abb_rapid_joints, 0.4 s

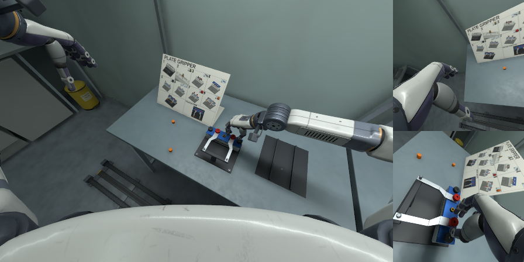R joints 71 63 -91 121 62 -44 17, 468 -172 108, 0 -2 -100, 67 74 -1, 32, tips 15 23 125, 24 70 126, 6 70 125, -10 40 65, -22 40 57. L joints 64 60 -18 119 71 -112 37, 472 337 413, 0 0 -100, -100 0 0, 96, tips 15 12 123, 21 -106 124, 4 -106 125, -13 -107 122, -28 -104 102. Torso joints 777. Camera 122 1 628, 58 1 -82, 1 -100 0
T_ROB_R: MoveAbsJ [70.8,62.6,-90.8,120.6,62.3,-44.1,17.1], vmax, fine, tool0;
T_ROB_R: g_MoveTo 31.7;
T_ROB_R: Set_thumb [15.4,23.3,124.5];
T_ROB_R: Set_index [23.7,70.1,125.8];
T_ROB_R: Set_middle [6.1,69.9,125.3];
T_ROB_R: Set_ring [-10.2,40.1,64.5];
T_ROB_R: Set_little [-21.8,39.9,57.4];
T_ROB_L: MoveAbsJ [63.6,59.8,-18.4,118.8,70.7,-112.1,36.9], vmax, fine, tool0;
T_ROB_L: g_MoveTo 96.0;
T_ROB_L: Set_thumb [15.0,12.0,123.1];
T_ROB_L: Set_index [21.1,-105.7,124.2];
T_ROB_L: Set_middle [4.0,-106.2,125.3];
T_ROB_L: Set_ring [-12.6,-106.9,121.5];
T_ROB_L: Set_little [-28.1,-104.4,102.2];
Set_torso [776.6];

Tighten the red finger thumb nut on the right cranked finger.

T_ROB_R: MoveAbsJ [72.8,58.3,-89.6,107.5,101.9,-50.0,-44.4], vmax, fine, tool0;
T_ROB_R: g_MoveTo 32.2;
T_ROB_R: Set_thumb [15.5,22.8,124.7];
T_ROB_R: Set_index [23.7,69.4,125.8];
T_ROB_R: Set_middle [6.1,70.4,125.4];
T_ROB_R: Set_ring [-10.2,40.2,65.8];
T_ROB_R: Set_little [-21.6,39.9,58.1];
T_ROB_L: MoveAbsJ [63.7,59.8,-18.4,118.7,70.7,-112.1,36.9], vmax, fine, tool0;
